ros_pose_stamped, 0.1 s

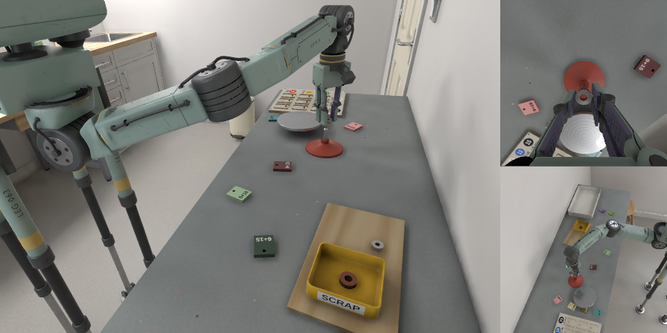R 642 487 108, 1 1 -100, -60 -80 -1, 26. Camera 891 -302 452, -47 71 -53, 85 53 -5
pose: {position: {x: 0.6419, y: 0.4875, z: 0.1083}, orientation: {x: -0.948, y: 0.319, z: -0.004, w: 0.006}}
gripper: {position: 0.0263}

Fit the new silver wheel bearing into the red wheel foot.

pose: {position: {x: 0.6411, y: 0.4902, z: 0.0977}, orientation: {x: -0.947, y: 0.323, z: -0.001, w: 0.001}}
gripper: {position: 0.0006}
